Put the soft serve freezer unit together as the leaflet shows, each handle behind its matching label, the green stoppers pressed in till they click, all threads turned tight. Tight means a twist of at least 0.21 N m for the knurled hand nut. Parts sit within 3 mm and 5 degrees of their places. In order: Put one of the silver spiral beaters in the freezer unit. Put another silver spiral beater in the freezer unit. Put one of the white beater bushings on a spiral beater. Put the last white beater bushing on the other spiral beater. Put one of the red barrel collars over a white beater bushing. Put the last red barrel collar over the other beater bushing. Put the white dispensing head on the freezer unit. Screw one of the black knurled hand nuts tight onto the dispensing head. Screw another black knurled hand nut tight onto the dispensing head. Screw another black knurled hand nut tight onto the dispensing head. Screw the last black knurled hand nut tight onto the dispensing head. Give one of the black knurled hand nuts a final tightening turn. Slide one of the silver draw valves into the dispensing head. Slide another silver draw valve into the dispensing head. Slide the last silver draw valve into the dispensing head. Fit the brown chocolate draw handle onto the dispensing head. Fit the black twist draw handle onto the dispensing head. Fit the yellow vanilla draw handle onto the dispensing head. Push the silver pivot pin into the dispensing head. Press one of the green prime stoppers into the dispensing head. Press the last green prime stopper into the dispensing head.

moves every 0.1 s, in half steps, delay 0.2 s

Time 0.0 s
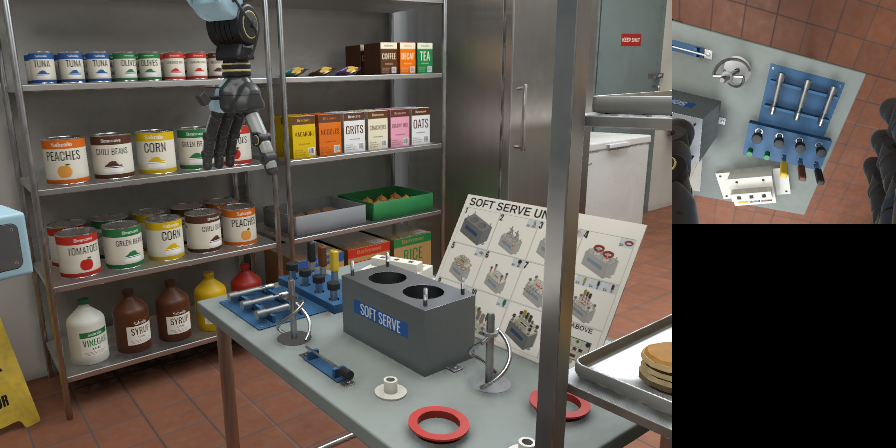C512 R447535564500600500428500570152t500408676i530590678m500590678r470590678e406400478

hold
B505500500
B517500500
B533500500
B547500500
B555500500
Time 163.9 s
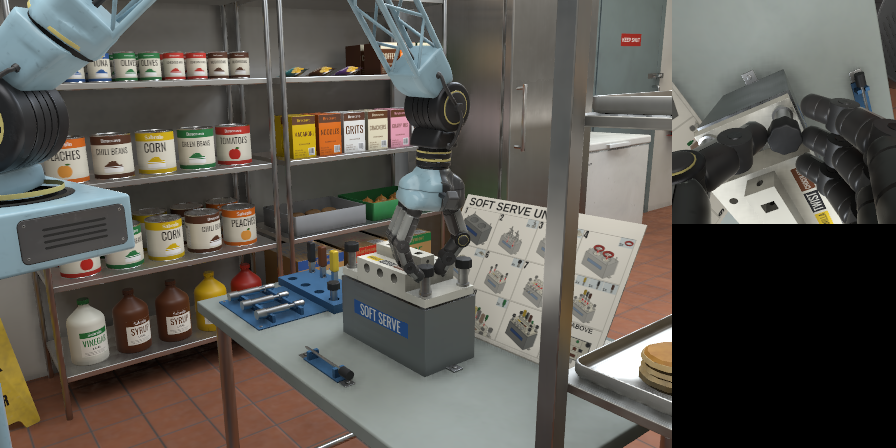C512 R535576502494600503401495485029t500474676i530522678m500526679r470522678e478421453

R498500499t500525488i500488495m500482494r500488495
R498500499t500522490i500492497m500483495r500492497
R496500499500520500500t500520492i500495499m500482495r500495499
R496498499500562500500t500518493i500499500m500482495r500499500
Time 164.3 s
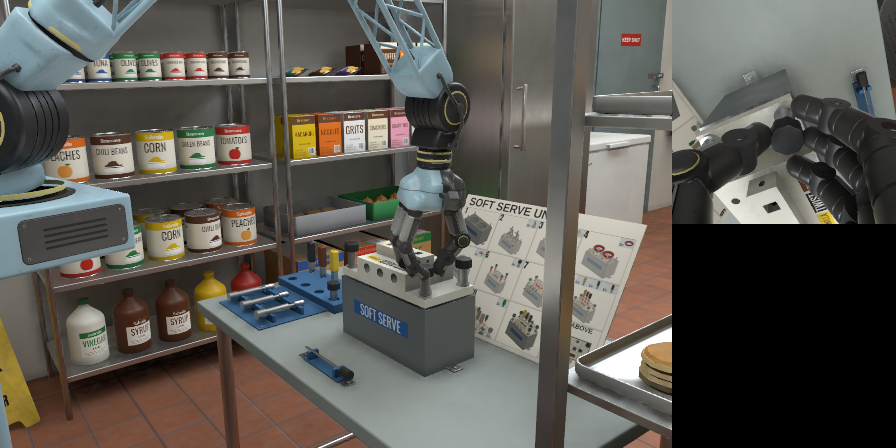C512 R536576502494600503401495486025t500478675i530512674m500526678r470512675e478421453

R496498499500596500500t500516494i500501501m500483496r500501501e479478543
R496498500500610500500t500515495i500502501m500484496r500502501
R495500502500614500500t500513495i500503501m500485496r500503501
R495500502500614500500t500512496i500503501m500488497r500503501
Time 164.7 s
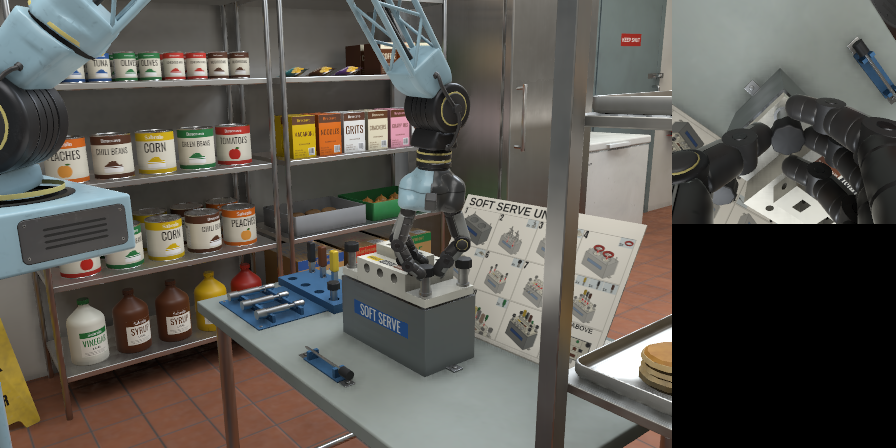C512 R536576502496600505405494532025t500478675i530510675m500526679r470510674e476419457

R497500503500614500500t500510496i500503501r500503501
R496500505498614499500t500510497
R498500506498612499500
R498500506500610500500t500511496
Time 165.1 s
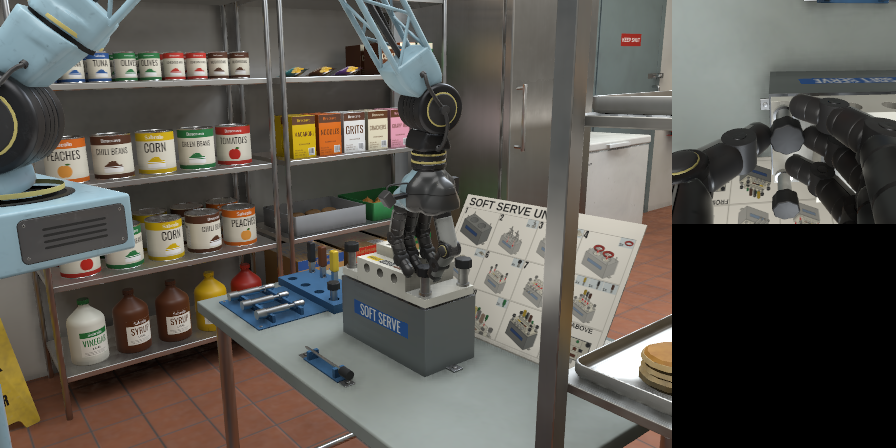C512 R535576501500600507457494590025t500477675i530513676m500526679r470513676e471415467

R500500506501610498500e468496576
R500500506498608499500t500511496
R502500507498608499500
R502500505500608500500
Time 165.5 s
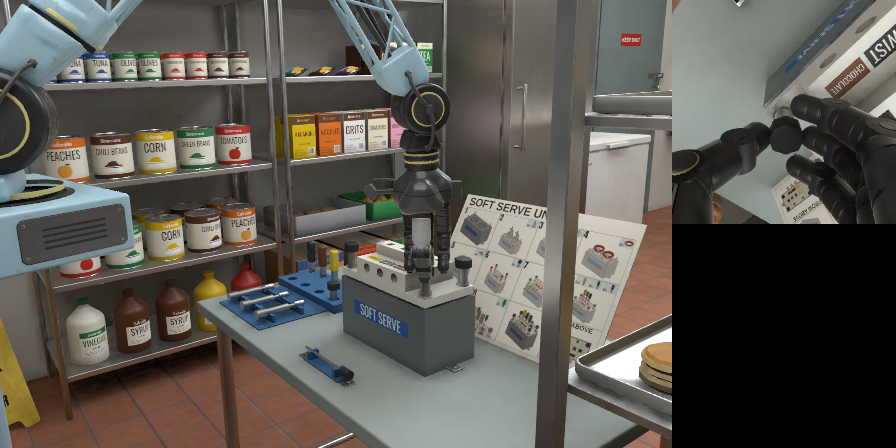C512 R535576501505600505532494594026t500476676i530514676m500525679r470514676e466414480

R502500505500608500500t500513496
R502500505498608499500t500514495
R504500506498608499500
R505500504499608497500
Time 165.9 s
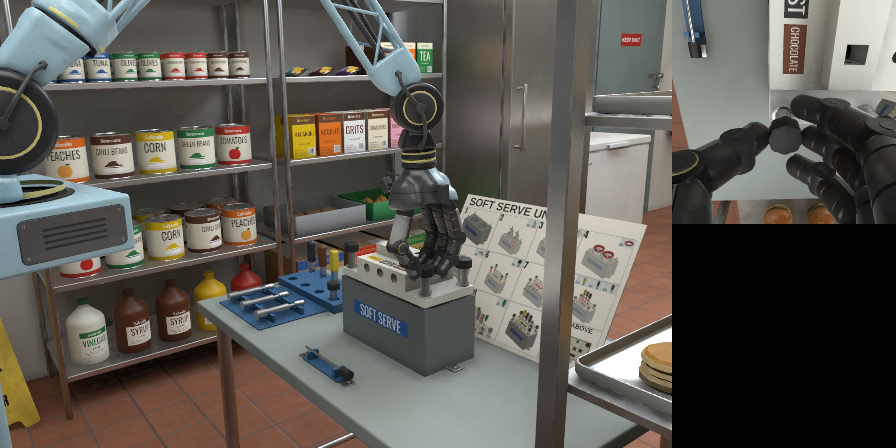C512 R535576502506600500588495546026t500476676i530514676m500525679r470514676e460415495

R505500504499606497500e476530579
R505500504500604500500
R506500502500604500500
R506500502500604500500
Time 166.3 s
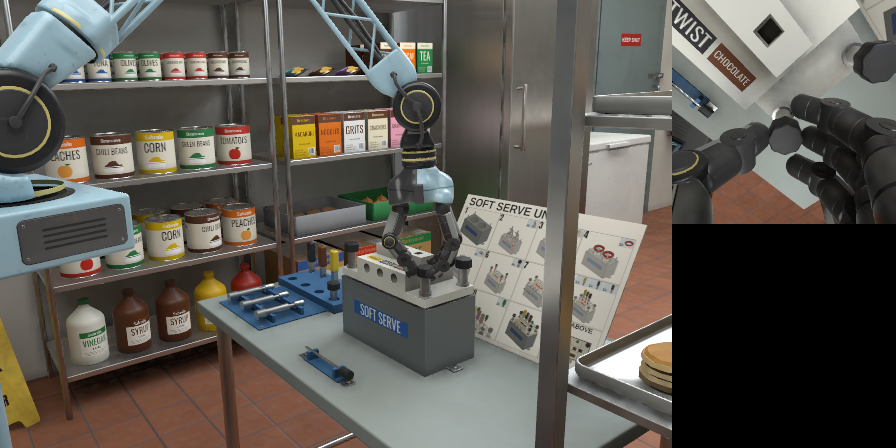C512 R535576502504600495596495474025t500476676i530514676m500525679r470514676e455419510

R504500501498604499500
R504500500498604499500e486542559
R504500500500604500500t500512496m500488496
R504500500500602500500
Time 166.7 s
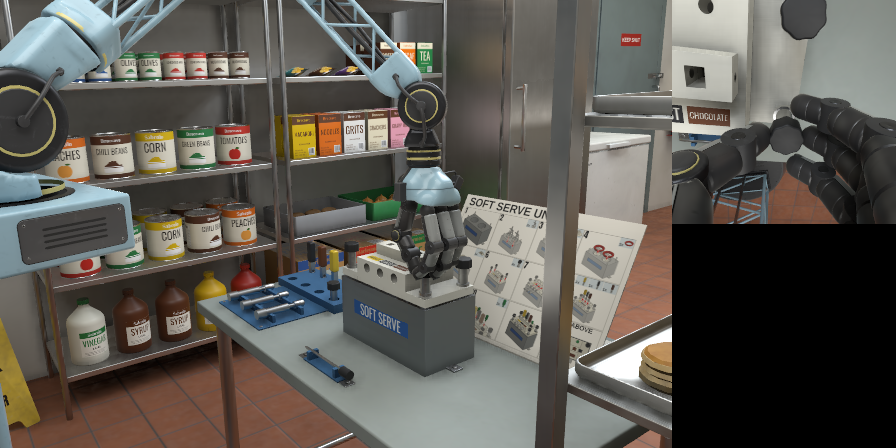C512 R535576502500600494554495416025t500477676i530514676m500526679r470514676e453426522

R503498497500602500500
R503498499500604500500e494540538
R501500496500604500500
R501500498500604500500t500510496
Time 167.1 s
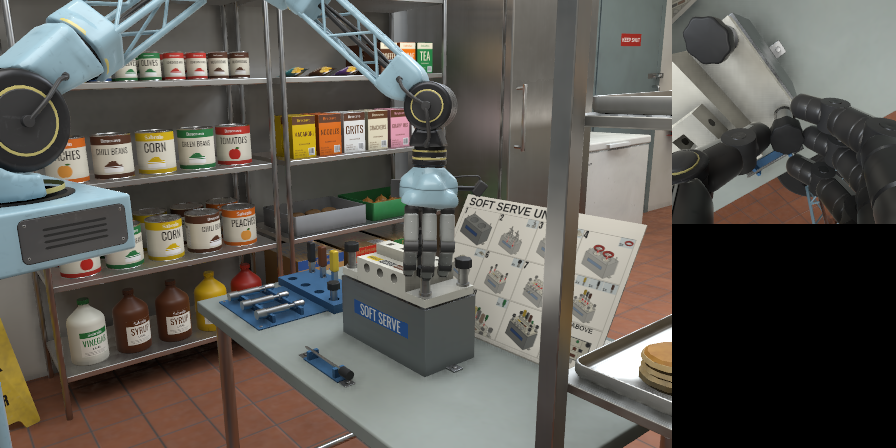C512 R535576502496600495485495401026t500477676i530514676m500526679r470514676e451434531

R501500498500602500500
R499498497500584500500t500506498m500493498
R498496499500546500500t500501500m500499500e497516514
R498492499500496500500t500499500m500501500
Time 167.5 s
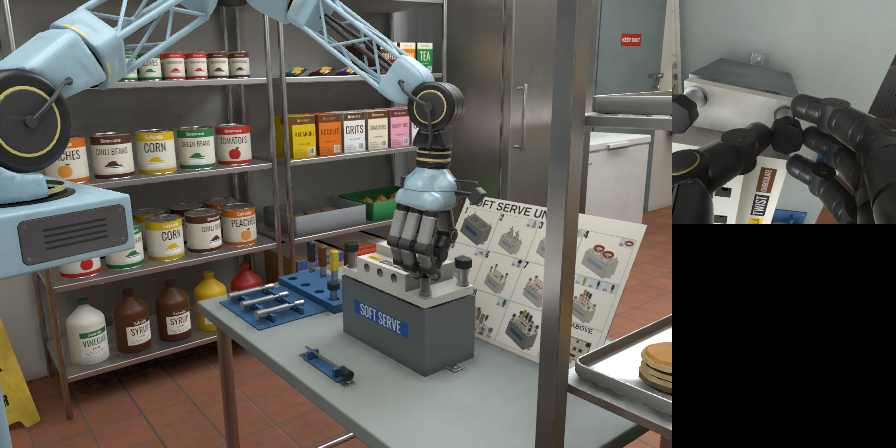C512 R536576502494600499423495436026t500477676i530514676m500526679r470514676e450441537

R498484499500446500500i500501500m500501500r500501500
R498480499500412500500i500502500m500501500r500502500
R500486500500398500500t500499500i500503500m500502500r500503500
R499496502500396500500t500496500i500505500m500505500r500505500e499468474
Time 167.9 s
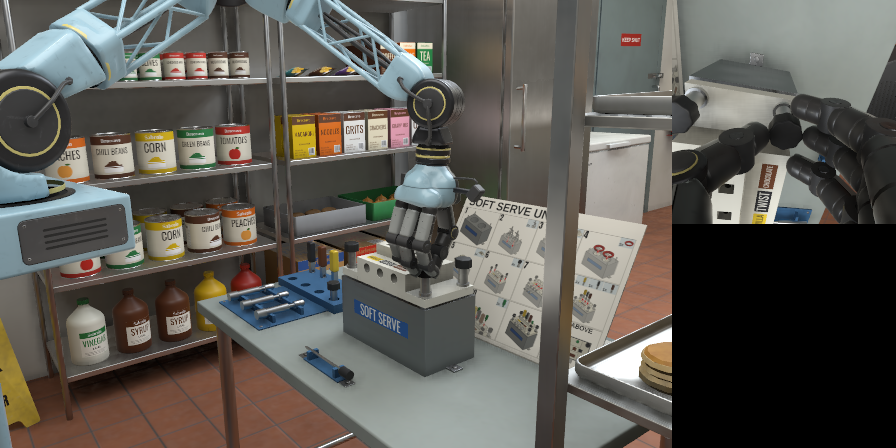C512 R535574502494600499432495427029t500475676i530514676m500527679r470514676e450441538

R499500502500398500500i500509501m500503499r500509501
R500498500500400500500i500509502m500501500r500509502
R501498498500400500500t500498500i500507502m500498500r500507502
R500500500500398500500i500504501m500497500r500504501
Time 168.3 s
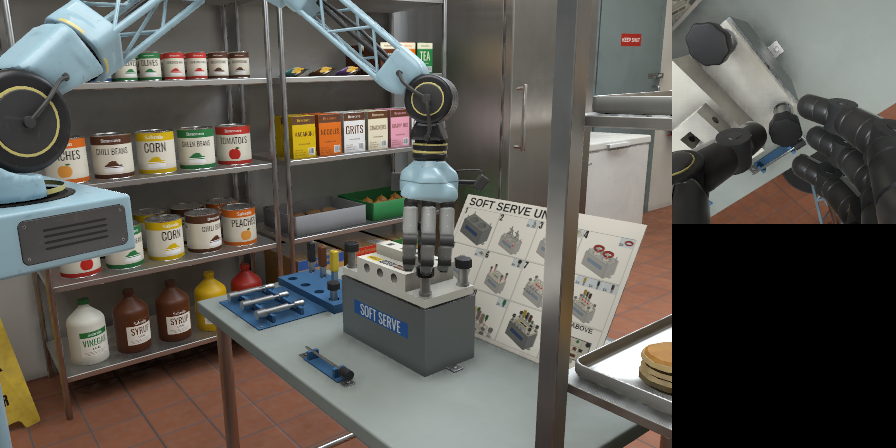C512 R535573502496600495499495400035t500472676i530521676m500530678r470521676e449434532

R497500501501398498500r500503501
R498498499501398498500i500502500r500502500
R499498497500398500500e508464452
R500498500500400500500
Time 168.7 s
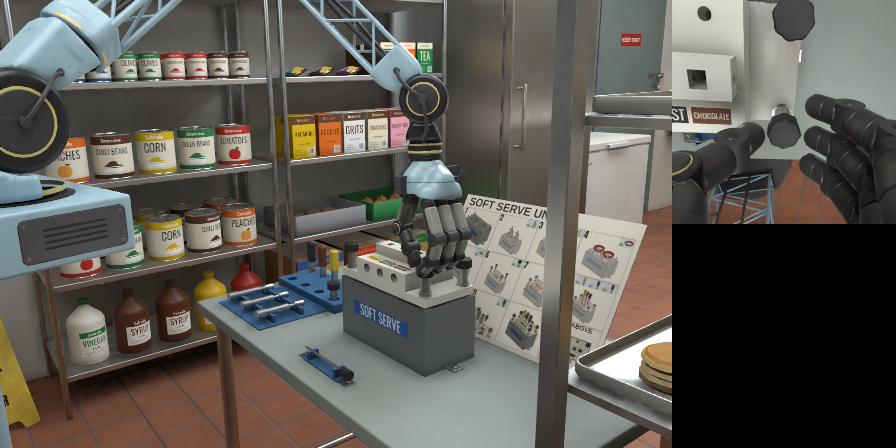C512 R535573502501600494565495424034t500471676i530526678m500528679r470527678e451426523

R499500502500400500500
R499498497500398500500
R499498497500398500500
R501500498502400501500
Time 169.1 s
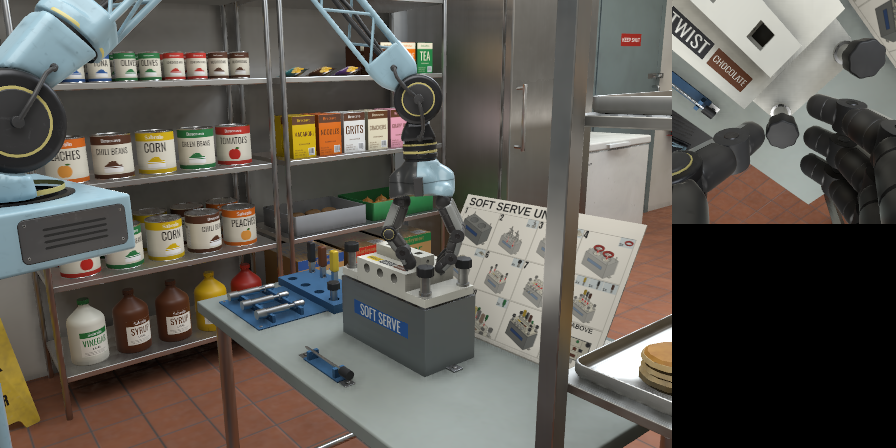C512 R535573502505600495599494487034t500471676i530528678m500528678r470527678e453419512

R500500500502400501500
R499500497500398500500
R499498497500396500500
R501500498500396500500
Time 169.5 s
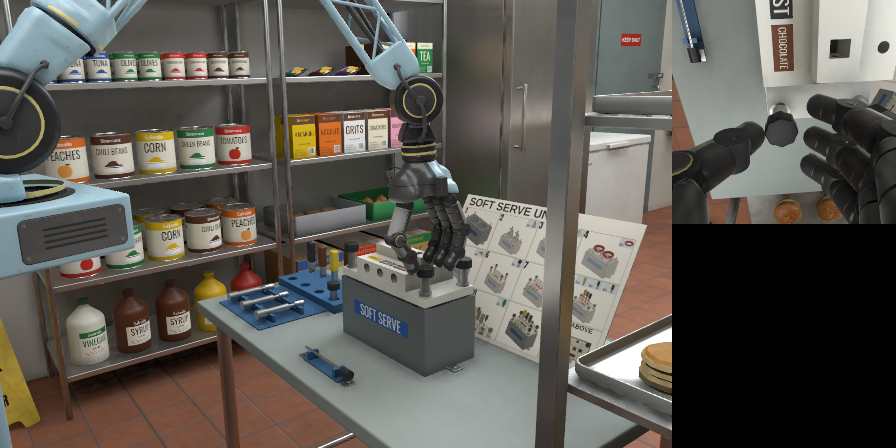C512 R535573502507600500583495556034t500471676i530528678m500528678r470528678e458414497

R503500499502396501500e526496433
R501500498502394501500
R500498500502392501500
R501498498500390500500
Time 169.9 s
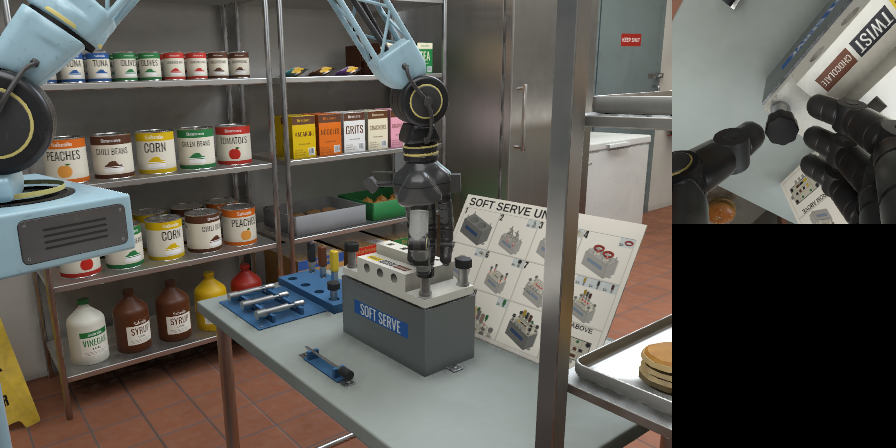C512 R535573502505600504522495597034t500471676i530528678m500528678r470528678e463412484

R503500499500390500500
R500500500500390500500
R500500500502390501500
R501500498501390503500
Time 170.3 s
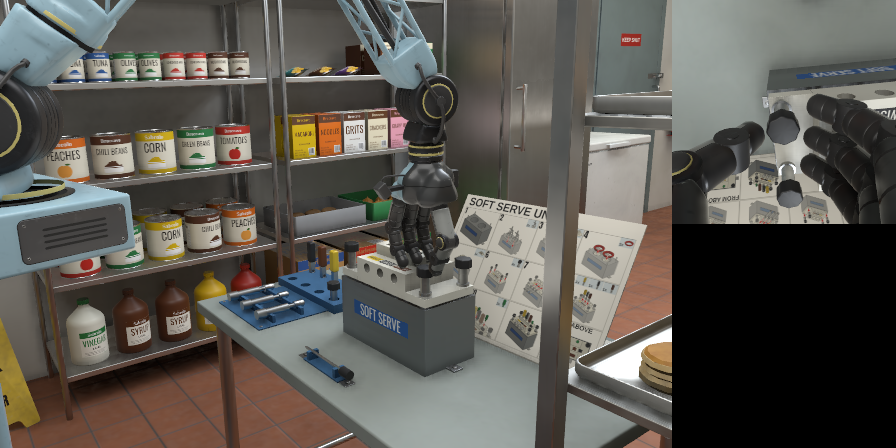C512 R535573502501600506447495584034t500471676i530528678m500528678r470528678e468413470

R503504499499388502500e526522456
R502514501500386500500
R499522504500402500500t500503500i500498500m500496500r500498500
R500516500500444500500t500506500i500496500m500494500r500496500
